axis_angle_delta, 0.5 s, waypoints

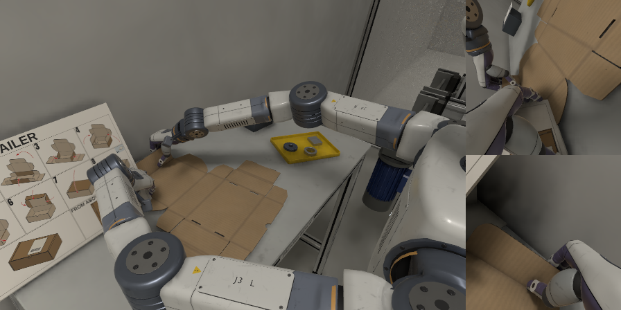R 806 -134 30, 15 4 -99, 99 3 15, 0, tips 27 35 124, 18 50 122, 3 50 123, -12 53 120, -28 59 109. L 724 53 28, 35 2 -94, -1 100 2, 96, tips 20 9 124, 21 -105 123, 4 -99 125, -13 -107 120, -29 -120 89. Base. Camera 171 491 675, 41 -71 -57, -84 -54 7

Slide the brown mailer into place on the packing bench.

right position: -0.6 -2.5 -0.8; rotation: -0.16 -0.09 -0.98 7.8; thumb: -0.5 4.3 -2.4; index: 0.2 -1.2 -0.6; middle: 0.1 -0.7 -0.4; ring: 0.0 -0.1 -0.1; little: 0.0 0.0 0.0
left position: 0.8 1.3 -0.7; rotation: -0.48 0.49 0.73 1.0; gripper: 8.1; thumb: -0.5 0.0 0.0; index: 0.0 0.9 0.2; middle: 0.1 0.2 0.0; ring: 0.0 0.4 0.1; little: -0.1 0.1 0.1
base: 0.0 0.0 0.0
